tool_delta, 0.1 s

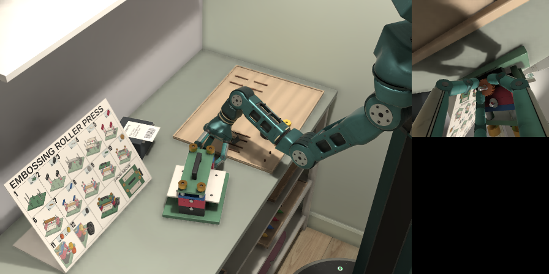R 2 1264 1360, -45 61 -65, 25 -61 -75, 22, tips 0 -11 147, 21 12 151, -20 11 151. Base. Camera 1303, 1 65 76, 100 -1 0

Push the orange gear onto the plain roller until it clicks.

R500501501500500500517t500483505i505503501m494503501 B500500500
